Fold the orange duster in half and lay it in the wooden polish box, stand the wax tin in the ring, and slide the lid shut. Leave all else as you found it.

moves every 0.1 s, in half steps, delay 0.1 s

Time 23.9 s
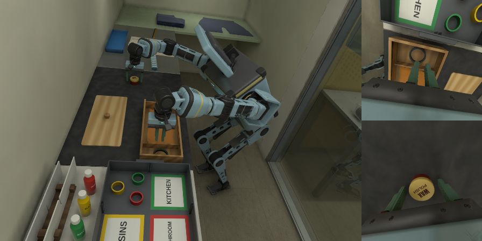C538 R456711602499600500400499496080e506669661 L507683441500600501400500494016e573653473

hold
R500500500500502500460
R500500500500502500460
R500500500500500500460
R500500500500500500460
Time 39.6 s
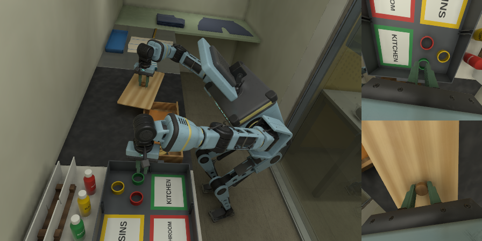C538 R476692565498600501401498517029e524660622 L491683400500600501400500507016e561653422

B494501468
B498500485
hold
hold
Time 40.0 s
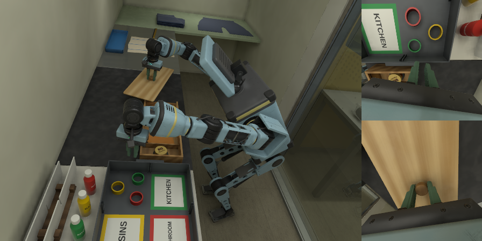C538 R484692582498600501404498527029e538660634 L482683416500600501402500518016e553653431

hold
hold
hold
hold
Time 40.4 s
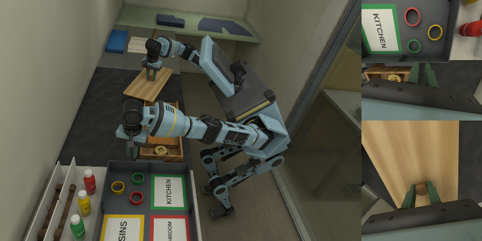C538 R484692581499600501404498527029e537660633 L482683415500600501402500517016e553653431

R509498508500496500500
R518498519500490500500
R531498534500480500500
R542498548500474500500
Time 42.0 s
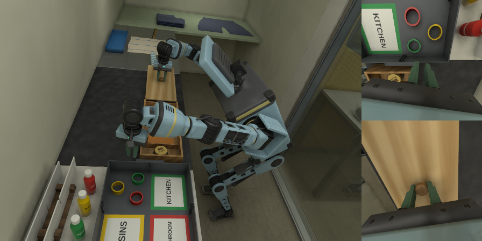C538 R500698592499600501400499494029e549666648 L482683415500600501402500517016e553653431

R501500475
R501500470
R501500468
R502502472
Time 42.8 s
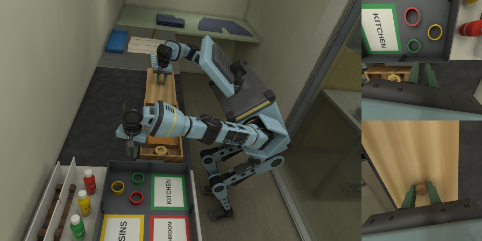C538 R500699584498600500400498494029e545665644 L482683415500600501402500517016e553653431

R503498461502500499500
R504496432e464480457
R507498408502500499500e455476443
R507498393e449478428
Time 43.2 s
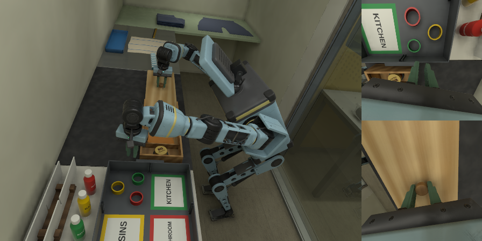C538 R501699573499600501400499494029e541663639 L482683415500600501402500517016e553653431

R508500389e451478421
R506498389
R507498387
R507498387
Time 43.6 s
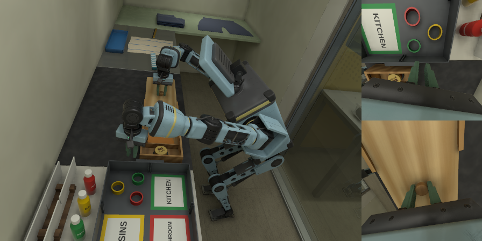C538 R502699549499600502400499494029e530659623 L482683415500600501402500517016e553653431

R506498389e469486405
R506498389e477484403
R506500389e482488401
R506500389e487494395
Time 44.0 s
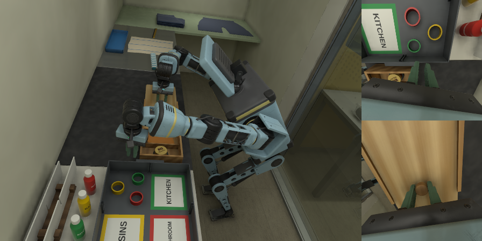C538 R504699525499600502400499494029e523656601 L482683415500600501402500517016e553653431

R507498387498500499500e495492395
R505500388e503492394
R507500391
R506500402
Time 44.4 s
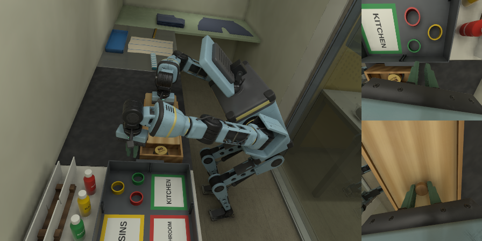C538 R506699501499600501400499494029e522654578 L482683415500600501402500517016e553653431

R504500417
R501500443
R502500464
R499500482
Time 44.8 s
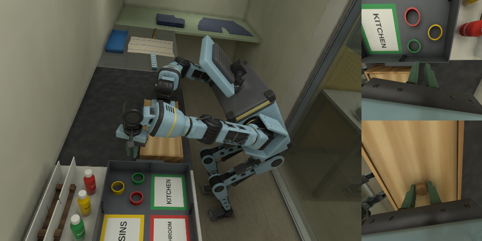C538 R507699485499600501400499494029e525655560 L482683415500600501402500517016e553653431

hold
hold
hold
R499500496500500500523
hold
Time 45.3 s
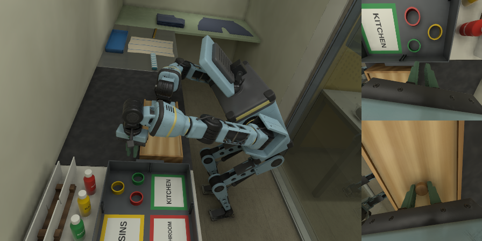C538 R507699484499600502400499494029e526655558 L482683415500600501402500517016e553653431

hold
R501500502
R501494502
R500484500
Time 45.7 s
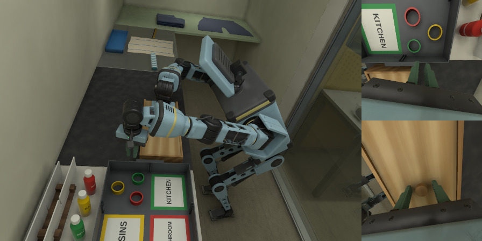C538 R507699484499600502400499494052e526655557 L482683415500600501402500517016e553653431

R500464500
R501442502e515468493
R500426500e522460491
R500422500e524462484
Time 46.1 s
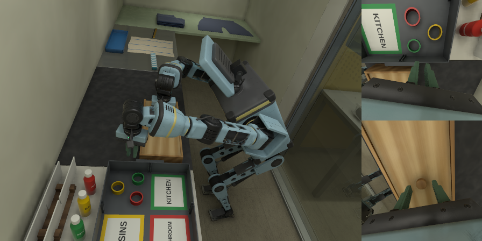C538 R507689484499600502400499494052e528652556 L482683415500600501402500517016e553653431

R500434500
R500456500
R500476500
hold
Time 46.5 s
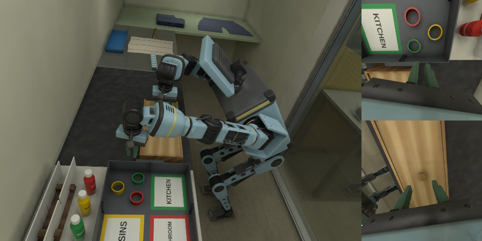C538 R507677484499600502400499494052e532645553 L482683415500600501402500517016e553653431

hold
hold
hold
hold
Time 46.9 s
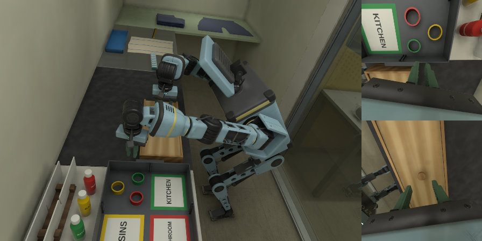C538 R507676484499600502400499494052e533645553 L482683415500600501402500517016e553653431

hold
hold
hold
hold
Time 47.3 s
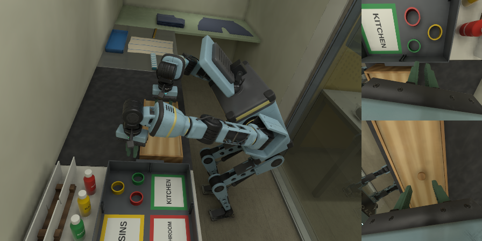C538 R507676484499600502400499494052e533645553 L482683415500600501402500517016e553653431

done
